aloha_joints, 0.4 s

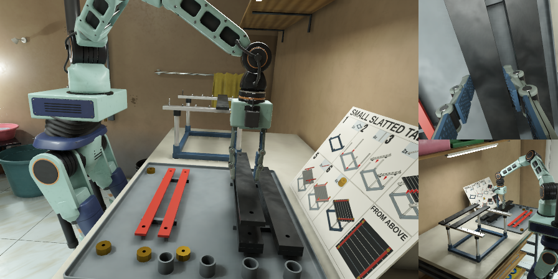R joints 52 60 42 80 -43 57 -89, 556 -267 101, 0 0 -100, 100 -2 0, 46. Torso joints 418. Base. Camera 474 -890 362, -2 96 -28, 100 4 5
[0.903, 1.047, 0.727, 1.390, -0.759, 0.991, -1.558, 0.33, 0.418, 0.000, 0.000, 0.000]

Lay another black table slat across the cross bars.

[0.947, 0.868, 0.813, 1.435, -0.662, 1.126, -1.574, 0.26, 0.419, 0.000, 0.000, 0.000]
